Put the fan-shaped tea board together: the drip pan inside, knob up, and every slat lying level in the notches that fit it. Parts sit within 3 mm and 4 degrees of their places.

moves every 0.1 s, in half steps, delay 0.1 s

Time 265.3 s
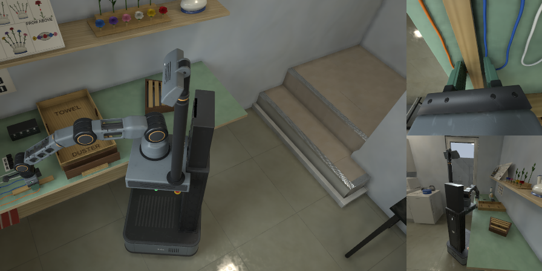C550 R326879470500600500446500584038e399789488

R500500500500502500476
hold
hold
hold
hold
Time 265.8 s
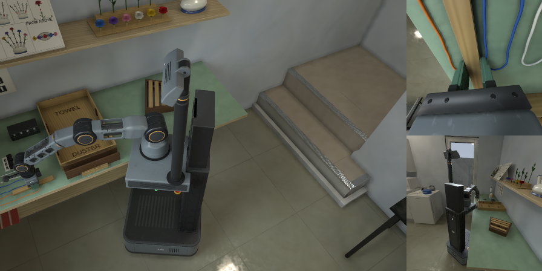C550 R326879470500600500447500585026e399789488

hold
R500490500
R500472500
R501442502
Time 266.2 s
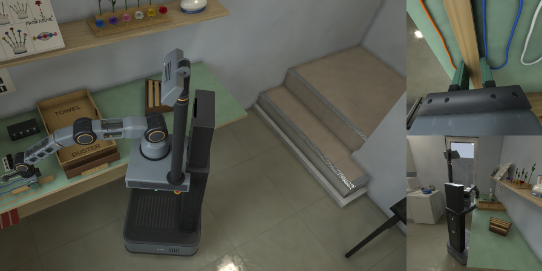C550 R326877470500600500447500585025e399788488

R505412504
R521406522500506500500
R548422554502518499500
R570450578502526499500
